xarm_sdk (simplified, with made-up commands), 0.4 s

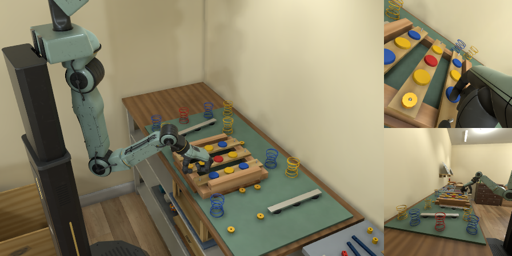R 430 -232 89, 0 0 -100, 95 -32 0, 27, tips 22 24 129, 23 88 131, 8 53 89, -13 49 79. Camera -312 -1288 1112, 48 71 -52, 83 -56 -1
arm.set_servo_cartesian([430.0, -232.5, 88.7, 179.7, 0.0, 71.6])
arm.set_gripper_position(198)
arm.move_thumb(22.3, 24.4, 128.6)
arm.move_index(22.7, 88.1, 130.8)
arm.move_middle(8.2, 52.7, 89.1)
arm.move_ring(-13.3, 48.7, 79.2)

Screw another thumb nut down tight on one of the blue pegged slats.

arm.set_servo_cartesian([415.1, -327.9, 99.7, 179.8, 0.0, 83.8])
arm.set_gripper_position(200)
arm.move_thumb(22.3, 24.2, 128.6)
arm.move_index(22.7, 88.2, 130.7)
arm.move_middle(8.2, 52.7, 89.2)
arm.move_ring(-13.3, 48.7, 79.4)
